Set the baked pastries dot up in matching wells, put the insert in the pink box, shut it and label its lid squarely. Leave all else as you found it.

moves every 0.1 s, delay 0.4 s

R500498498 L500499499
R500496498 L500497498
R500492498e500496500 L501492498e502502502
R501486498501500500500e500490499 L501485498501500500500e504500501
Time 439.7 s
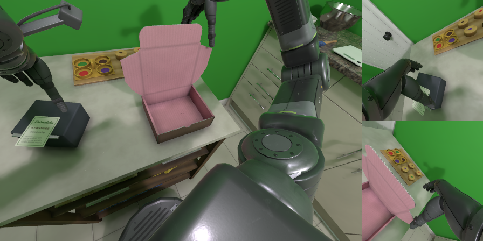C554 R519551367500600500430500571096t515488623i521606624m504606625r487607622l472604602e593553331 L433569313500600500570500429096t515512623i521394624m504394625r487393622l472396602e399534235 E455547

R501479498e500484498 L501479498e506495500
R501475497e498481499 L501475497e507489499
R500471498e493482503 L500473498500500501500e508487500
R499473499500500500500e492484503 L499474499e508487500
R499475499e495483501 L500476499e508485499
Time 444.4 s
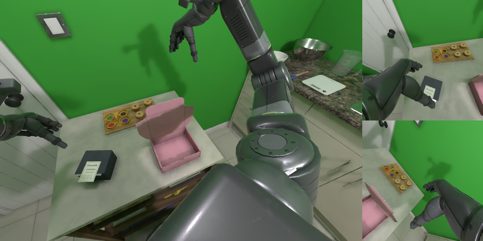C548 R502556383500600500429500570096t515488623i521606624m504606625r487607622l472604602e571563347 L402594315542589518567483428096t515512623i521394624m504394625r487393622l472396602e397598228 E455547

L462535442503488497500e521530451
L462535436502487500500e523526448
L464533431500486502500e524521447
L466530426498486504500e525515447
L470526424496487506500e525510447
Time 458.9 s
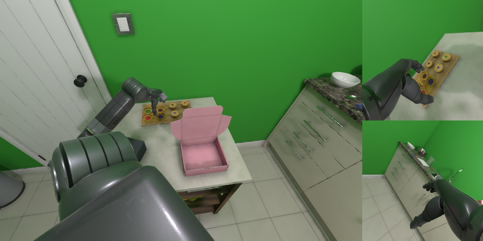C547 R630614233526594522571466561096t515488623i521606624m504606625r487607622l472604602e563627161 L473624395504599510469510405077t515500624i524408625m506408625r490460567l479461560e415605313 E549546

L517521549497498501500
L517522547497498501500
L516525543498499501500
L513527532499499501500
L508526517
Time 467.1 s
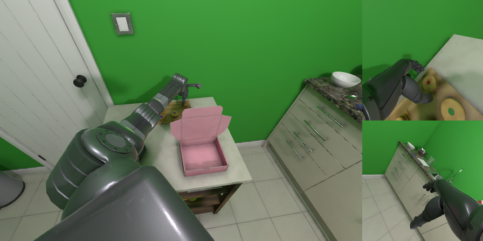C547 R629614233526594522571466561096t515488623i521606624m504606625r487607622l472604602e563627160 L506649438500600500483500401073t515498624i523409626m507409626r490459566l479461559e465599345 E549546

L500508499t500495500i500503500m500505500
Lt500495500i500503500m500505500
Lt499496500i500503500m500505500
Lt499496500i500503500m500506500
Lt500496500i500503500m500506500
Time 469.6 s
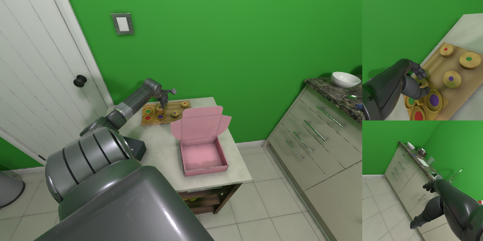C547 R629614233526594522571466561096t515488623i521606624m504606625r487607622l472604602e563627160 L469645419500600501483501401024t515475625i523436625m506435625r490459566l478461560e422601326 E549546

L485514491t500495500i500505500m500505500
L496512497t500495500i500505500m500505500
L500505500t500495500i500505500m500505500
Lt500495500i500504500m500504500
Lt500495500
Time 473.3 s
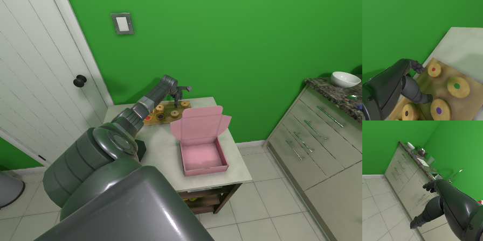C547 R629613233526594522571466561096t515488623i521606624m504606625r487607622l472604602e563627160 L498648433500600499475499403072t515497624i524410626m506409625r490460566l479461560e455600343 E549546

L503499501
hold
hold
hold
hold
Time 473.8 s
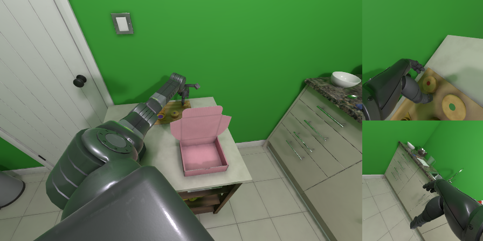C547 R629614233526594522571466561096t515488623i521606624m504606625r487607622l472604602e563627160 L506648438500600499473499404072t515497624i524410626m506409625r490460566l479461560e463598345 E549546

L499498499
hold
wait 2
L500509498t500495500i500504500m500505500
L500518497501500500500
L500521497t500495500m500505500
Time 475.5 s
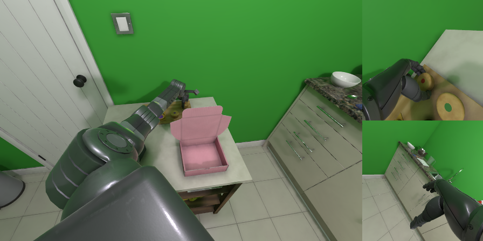C547 R629613233526594522571466561096t515488623i521606624m504606625r487607622l472604602e563627160 L506657437500600500473500404048t515486624i524422626m506423625r490460566l479461560e465600344 E549546

Lt500495499m500503499r500500498l500500498
Lt500493499i499501499r500500497
Ll501500497
Lt500495500r500500497l501499498
Li500503500m500503500r500499498l500499498
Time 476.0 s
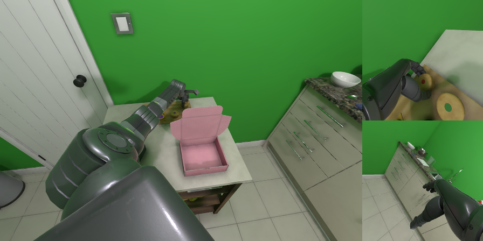C547 R629614233526594522571466561096t515488623i521606624m504606625r487607622l472604602e563627160 L506657437500600500473500404046t515486624i524425625m506425625r490460565l479461559e465600344 E549546

hold
L500492499
L500482499
L493474497
L482471491
L468478483500499500500
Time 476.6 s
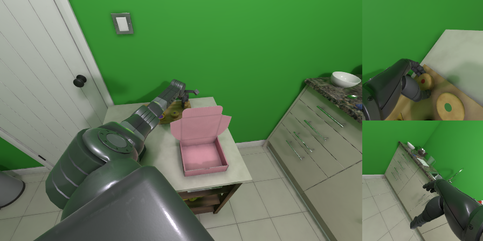C547 R629614233526594522571466561096t515488623i521606624m504606625r487607622l472604602e563627160 L506656437500600500473500404044t515484624i524425625m506425625r490459561l478460556e464600344 E549546

L457488477499498500500
L452497475499497500500
L451499475499497500500
L451499474
L451498474500498500500
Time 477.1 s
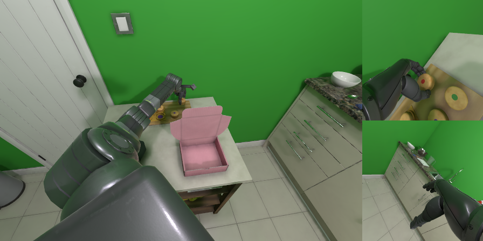C547 R629614233526594522571466561096t515488623i521606624m504606625r487607622l472604602e563627160 L497646433500600501474501403043t515484624i524425625m506426625r490459561l478460556e447601340 E549546

L451499474500497500500
L450499475499497500500
L452500475499498500500t501495500i500503500m500503499r500500499
L453500476499498500500
L462505481
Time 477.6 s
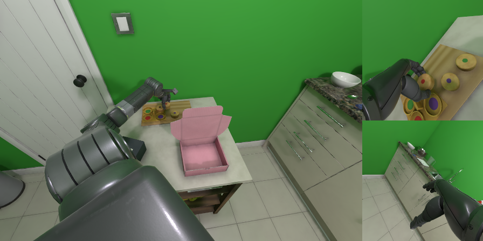C547 R629613233526594522571466561096t515488623i521606624m504606625r487607622l472604602e563627160 L472645420500600501479501402043t515484624i524425625m506426625r490459561l478460556e423599328 E549546

L477512489
L490514495499499501500
L498508499
hold
hold
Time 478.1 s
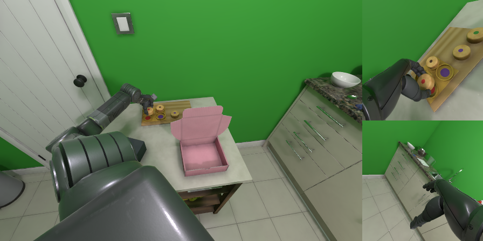C547 R630613233526594522571465561096t515488623i521606624m504606625r487607622l472604602e563627161 L450646409501600500482500402042t516483625i524426626m506426625r490459561l478460555e411600314 E549546

L501499499
hold
hold
hold
L502500501
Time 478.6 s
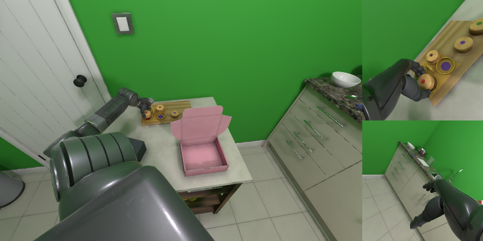C547 R629613233526594522571466561096t515488623i521606624m504606625r487607622l472604602e563627160 L448650408500600499483499402042t516483625i524426626m506426625r490459561l478460555e411600313 E549546

hold
L502499500
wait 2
L502504501
L502509502
L502511502
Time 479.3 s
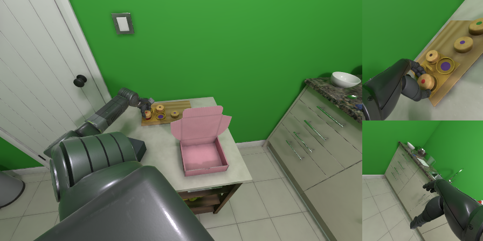C547 R630613233526594522571466561096t515488623i521606624m504606625r487607622l472604602e563627160 L448650408500600499483499402041t516483625i524426626m506427625r490459561l478460555e411601313 E549546

L502510500
L502506500501500500500
hold
hold
hold
L501498500t500498500i500501500m500501500
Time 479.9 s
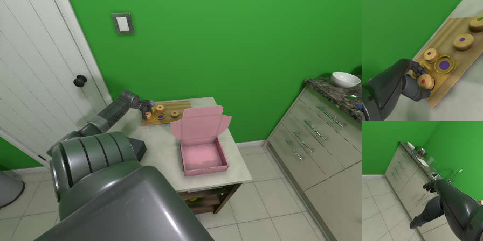C547 R629613233526594522571466561096t515488623i521606624m504606625r487607622l472604602e563627160 L448655409500600499483499401041t516483625i524426626m506427625r490459561l478460555e413602313 E549546

Lt500501500i500501500m500501500
L501497500i500499500m500499500
L502495500t500502500i500498500m500498500
L504486500500501500500t500502500i500497500m500497500
L508479500500502500500t500503500i500497500m500497500
L521481502500505500500t500507500i500491500m500491500r500500502l500500502
L535489504500509500500t500512500i500486500m500486500l500501502
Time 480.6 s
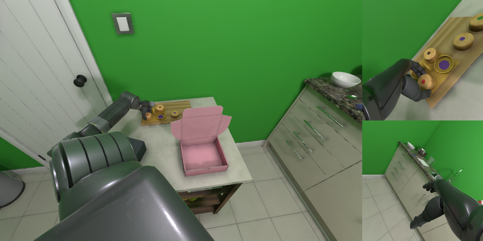C547 R629613233526594522571466561096t515488623i521606624m504606625r487607622l472604602e563627160 L449654409500600500483500402045t515485625i524425626m506425625r490459561l478460555e413602313 E549546

L544495506500512500500t500510500m500488500r500500502l501501503e510492521
L546498506500512500500r500500502l500500502
L545500505500512500500r500500502l501500502
L545500504500512500500r500500502
L545500505500512500500r500500502
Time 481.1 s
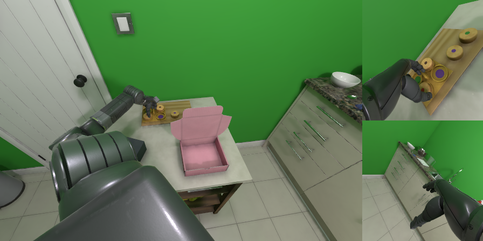C547 R630613233526594522571466561096t515488623i521606624m504606625r487607622l472604602e563627161 L461648410500600500471500404069t515496625i524411626m506411625r490459563l478461558e415599319 E549546

L543500505500511500500t500499500
L536499504500509500500
L528499503500507500500
L515499501500504499500
L506499500
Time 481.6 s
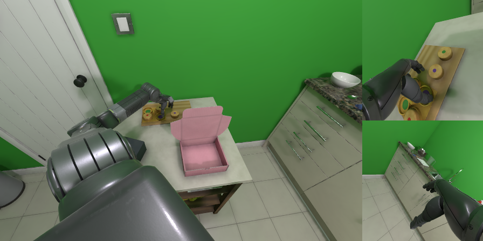C547 R629614233526594522571466561096t515488623i521606624m504606625r487607622l472604602e563627160 L483648413500600500452500412073t515498625i524410626m506410625r490459566l479461560e424598330 E549546

L501499499
hold
hold
L502509500501495500500t500497500i500504500m500505500
L502519501501490500500
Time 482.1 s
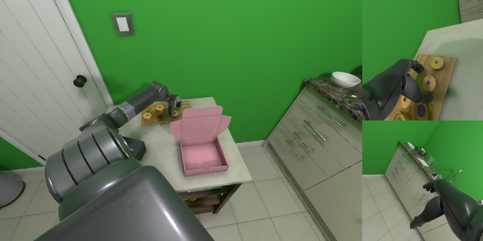C547 R629614233526594522571466561096t515488623i521606624m504606625r487607622l472604602e563627160 L490648414500600500446500416072t515497625i524410626m506410625r490459566l479461560e429599333 E549546

L501522500500492501500t500497500m500505500
L501516500t500497500i500504500m500505500
L501508500t500497500i500504500m500505500
Lt500497500i500504500m500505500
Lt500496500i500504500m500505500
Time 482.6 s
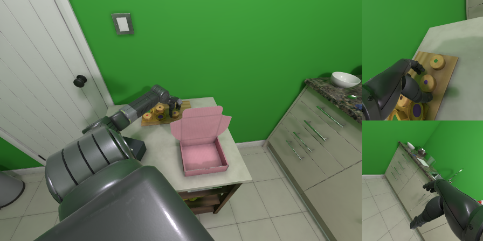C547 R629614233526594522571466561096t515488623i521606624m504606625r487607622l472604602e563627160 L490655414500600500454500411066t515495625i524413626m506414625r490459566l479461560e431603331 E549546

Li500505500m500505500
Lt500496500i500505500m500505500
Lt500496500i500505500m500505500
Lt500496500i500506500m500505500
Lt499500500i500506500m501500500
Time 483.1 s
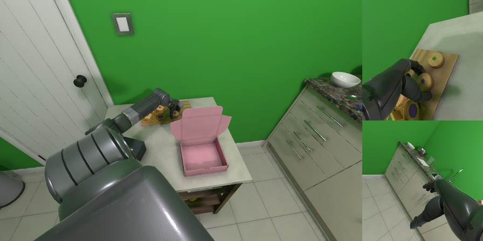C547 R629614233526594522571466561096t515488623i521606624m504606625r487607622l472604602e563627160 L491657414500600500454500411054t515490625i524420626m506422625r490459566l479461560e432604331 E549546

Li500506500
Lt500496499i499502499m500502499
Lt501493499m499503499r500500498l500500498
Lm499503499r500500497
Li500502500m500503500l500500497
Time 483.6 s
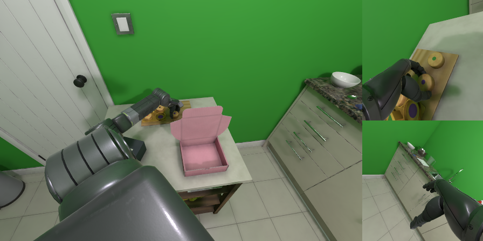C547 R629614233526594522571466561096t515488623i521606624m504606625r487607622l472604602e563627160 L491657414500600500454500411047t515489625i524427626m507425625r490459566l479461560e432604331 E549546

L501497500i500503500r500500497
L501490500l500499498
L499480500
L491473498500503500500
L481472497500507500500
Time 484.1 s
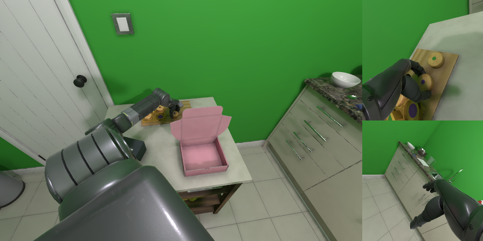C547 R629614233526594522571466561096t515488623i521606624m504606625r487607622l472604602e563627160 L490657414500600500454500411045t515486624i524426625m506426625r490459563l479461557e432604331 E549546

L470481495500512500500
L462492494500515500500
L460499494500516500500
L465502495500514500500
L477508497500509500500
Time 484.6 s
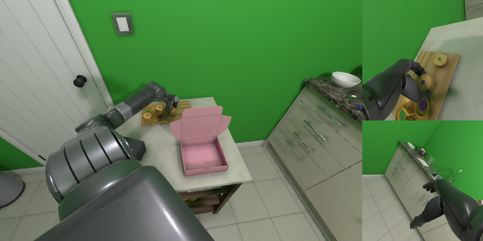C547 R629614233526594522571466561096t515488623i521606624m504606625r487607622l472604602e563627160 L483646413500600500446500416044t515486624i524427625m506427625r490459561l478460555e423596331 E549546

L489513498500505500500
L497510499t499495500i500503500m500503499r500499499
L500504499
hold
hold
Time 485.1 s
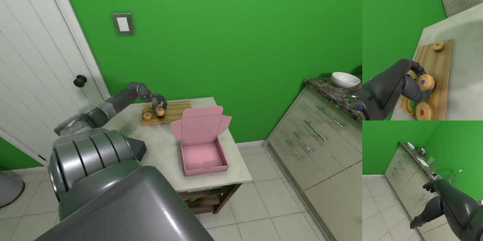C547 R630614233526594522571466561096t515488623i521606624m504606625r487607622l472604602e563627160 L468649411500600501431501428043t516486624i524427625m506427625r490459561l478460555e416594326 E549546

hold
L503504501
L505509502
L504511501
L502510500t501496500
L501506500
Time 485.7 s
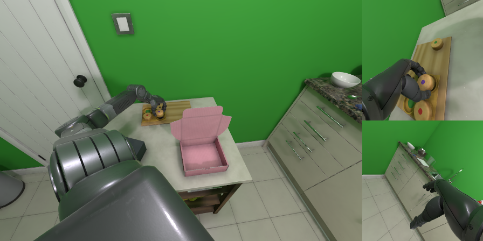C547 R629614233526594522571466561096t515488623i521606624m504606625r487607622l472604602e563627160 L468650411500600501430501428042t514485624i524428626m507428625r490459560l478460555e416595326 E549546

hold
hold
hold
Lt500498500i500501500m500501500
L501498500t500501500i500499500m500499500
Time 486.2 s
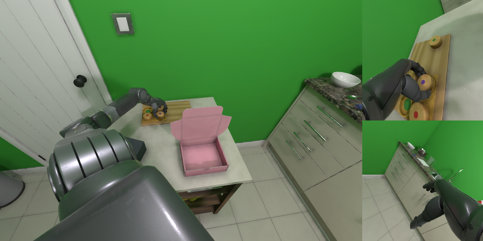C547 R629614233526594522571466561096t515488623i521606624m504606625r487607622l472604602e563627160 L469655411500600501430501428042t515485625i524428626m507428625r490459560l478460555e418596326 E549546

L501497500
L502495500t500502500i500498500m500498500
L504487500t500502500i500497500m500498500
L508480500500498500500t500503500i500497500m500497500
L521481502499494500500t500507500i500489500m500490500r500500502l500500501
L534489504499490500500t500512500i500485500m500485500r500501503l500500502
L542495505500488501500t500509500m500487500r500502503
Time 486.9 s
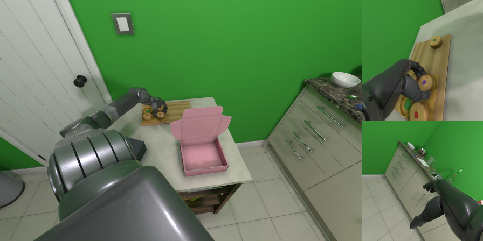C547 R629614233526594522571466561096t515488623i521606624m504606625r487607622l472604602e563627160 L469654411500600501430501428045t515487625i524426626m507426625r490459560l478460555e418596326 E549546

L544498505500488501500t500504500i500493499r500501503l500500502
L544500505500488500500
L545500505500488499500r500500502
L544500505500488500500l501500501
L542500505500488500500l501501501
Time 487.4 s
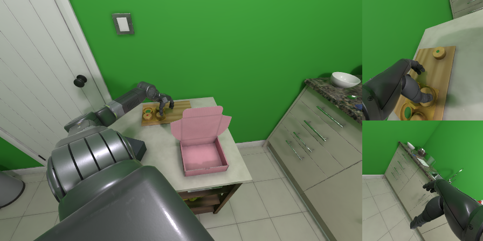C547 R629614233526594522571466561096t515488623i521606624m504606625r487607622l472604602e563627160 L483648413499600500441500419072t515498625i524411626m507411625r490460564l478460557e424596332 E549546

L536499504500490500500t500499500
L527499502501493500500
L514499501
hold
hold
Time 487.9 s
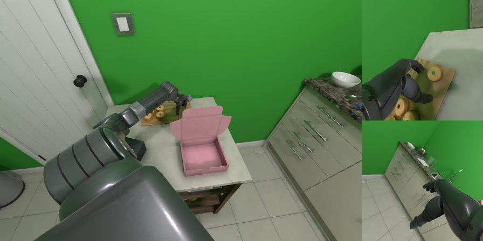C547 R629614233526594522571466561096t515488623i521606624m504606625r487607622l472604602e563627160 L504649416500600499460499408073t515498625i524409625m507410625r490460566l479461559e443604337 E549546

L500499500500500500500
hold
hold
L501509500t500497500i500506500m500505500
L501518501
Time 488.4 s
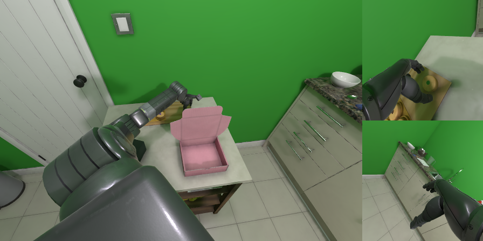C547 R629614233526594522571466561096t515488623i521606624m504606625r487607622l472604602e563627160 L509649416500600500464500407073t515497625i524409625m507410625r490460566l479461559e446605337 E549546

L500521500t500497500i500506500m500505500
L500515500t500497500i500506500m500505500
L500508499t500497500i500506500m500505500
Lt500497500i500505500m500505500
Lt500496500i500505500m500505500
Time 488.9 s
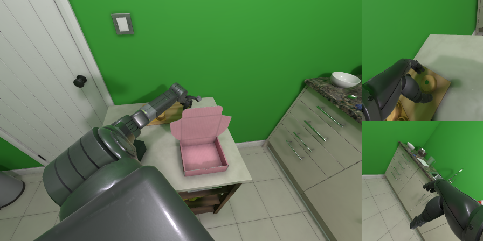C547 R629614233526594522571466561096t515488623i521606624m504606625r487607622l472604602e563627160 L510653417500600500464500407066t515495625i524414625m507414625r490460566l479461559e448606336 E549546

Li500505500m500505500
Lt500496500i500505500m500505500
Lt500496500i500505500m500505500
Lt500496500i500504500m500505500
Lt500500499i500499500m500505500
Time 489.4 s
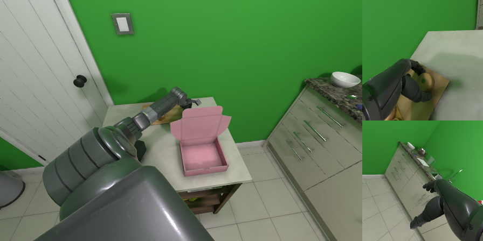C547 R629614233526594522571466561096t515488623i521606624m504606625r487607622l472604602e563627160 L509657417500600500464500407053t515490625i524422625m507421625r490460566l479461559e448607336 E549546

Lt500498500i500501500m500501500
Lt500494500i499502500r500499498l500500499
Lm500500499r500500497l500500498
Lt500494500i500503500m500503499l500500497
Lr500500497
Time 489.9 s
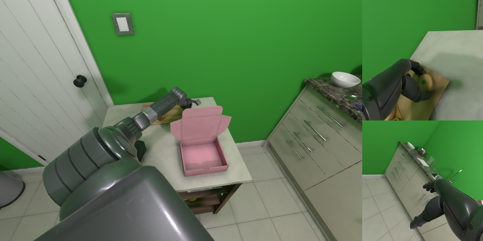C547 R629614233526594522571466561096t515488623i521606624m504606625r487607622l472604602e563627160 L509657417500600500464500407046t515488624i524426625m507427626r490460566l479461559e448607336 E549546

L501498500l500499498
L501488500
L498478500r499499499
L486471501501501500500
L472474502500502500500
L458483504500504500500
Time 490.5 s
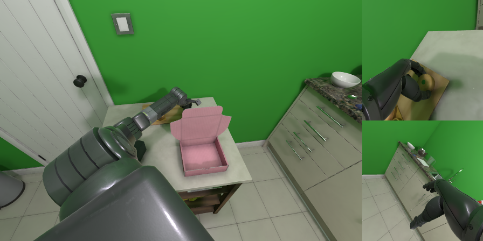C547 R629614233526594522571466561096t515488623i521606624m504606625r487607622l472604602e563627160 L509656417500600500464499407044t515486625i524427626m507427625r490460562l479460556e448607336 E549546

L450493505500505500500
L447498506500505500500
L447499506500505500500
L447499505500505500500
L447499505500504500500t501494499i499504499m500503499
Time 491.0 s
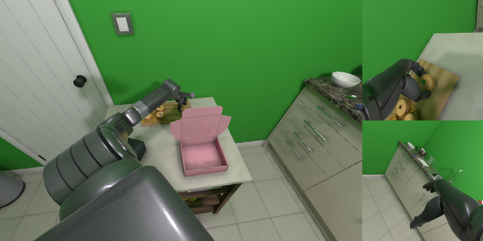C547 R629614233526594522571466561096t515488623i521606624m504606625r487607622l472604602e563627160 L497646418500600500460500408043t515486625i524428626m507428625r490459561l478460555e434600336 E549546

L447499505499504500500
L447499505499505500500
L450499505500505500500
L454501505500504501500
L468508503500503501500
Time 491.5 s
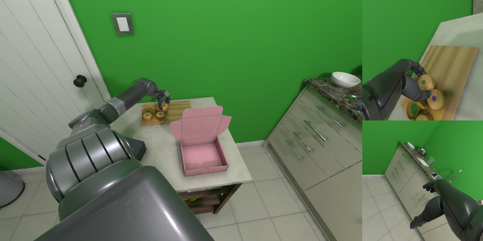C547 R629614233526594522571466561096t515488623i521606624m504606625r487607622l472604602e563627160 L469646421500600500453500412042t515485625i524428625m507428625r490459561l478460555e420592331 E549546

L485514502
L496511500
L500504500
hold
hold
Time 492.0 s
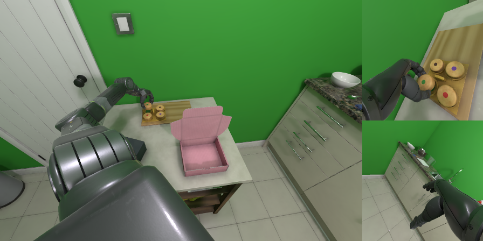C547 R630614233526594522571466561096t515488623i521606624m504606625r487607622l472604602e563627160 L447648423501600500446500416041t515485624i523429625m507429625r490459561l478460555e418591329 E549546

L503504502t499495500i500503500m499502500
L504509503
L503511503
L502510501
hold
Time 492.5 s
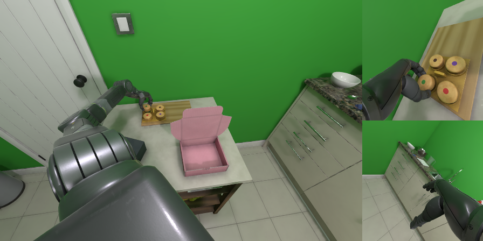C547 R630614232526594522571466561096t515488623i521606624m504606625r487607622l472604602e563627160 L446651424500600500446500416041t515485624i523429625m506429625r490459561l478460555e419592330 E549546

L501501499
hold
hold
hold
Lt500498500i500501500m500501500
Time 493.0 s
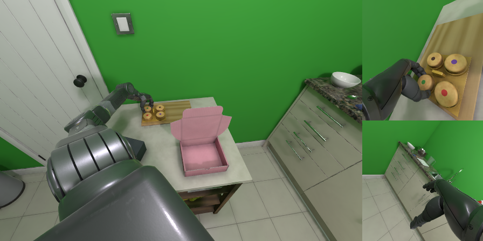C547 R630614232526594522571466561096t515488623i521606624m504606625r487607622l472604602e563627160 L447655425500600500446500416040t514484625i524429626m506429625r490459561l478460555e421594330 E549546

L501498500t500501500i500500501m500500501
L501497500i500499500m500499500
L501495500t500502500i500498500m500498500
L502486499501502500500t500502500i500497499m500497499
L503479498501504500500t500503500i500497500m500497500
L504482497502509499500t500505500i500491500m500492500r500500502l500500501
L506491495504513499500t501502500l500500502
L507498494505515498500t501500500r500501503
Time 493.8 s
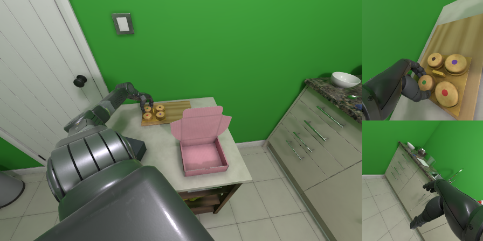C547 R630614232526594522571466561096t515488623i521606624m504606625r487607622l472604602e563627160 L447654425500600500446500416044t514486625i524427626m506427626r490459561l478460555e420593330 E549546

L507500494505516498500r500500502l500500502
L507499495504516499500r500500502
L508499495504516499500t500499500r500500502
L508499495504516498500
L507499495504515498500l501501501
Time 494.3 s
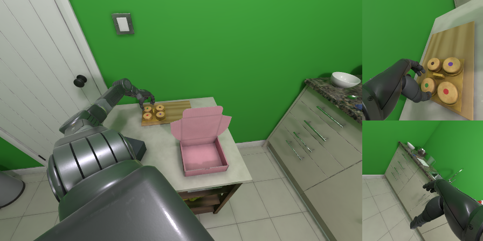C547 R630614233526594522571466561096t515488623i521606624m504606625r487607622l472604602e563627160 L449648423503600506431506428056t515489625i524418626m506419625r490460564l478460557e419594329 E549546

L507499495505515499500
L507499494505516499500
L507499494504516499500
L507500495504516498500
L507500495504515498500
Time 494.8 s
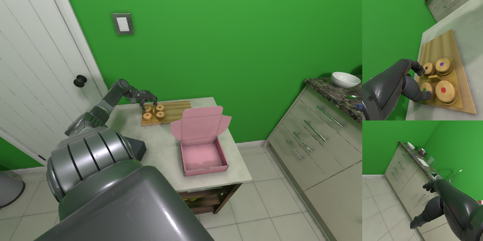C547 R630614233526594522571466561096t515488623i521606624m504606625r487607622l472604602e563627160 L452648421508599512414513451055t515488625i524418626m506419625r490460566l478460559e422596330 E549546

L507499495504515499500
L505499496504513499500
L504498497503510499500
L503499498
hold
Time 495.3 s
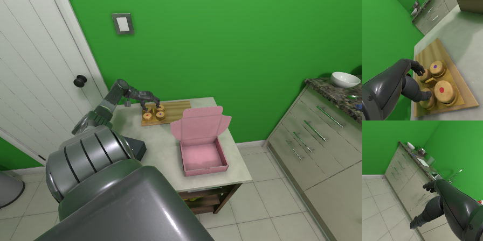C547 R630614232526594522571466561096t515488623i521606624m504606625r487607622l472604602e563627160 L456649418515597517404519478055t515488625i524418626m506419625r490460566l479461559e426596333 E549546

hold
hold
L501500499t500495500i500505500m500506500
L501501499499500501500t500489500i500511500m500511500
L501502499t500488500i500512500m500512500
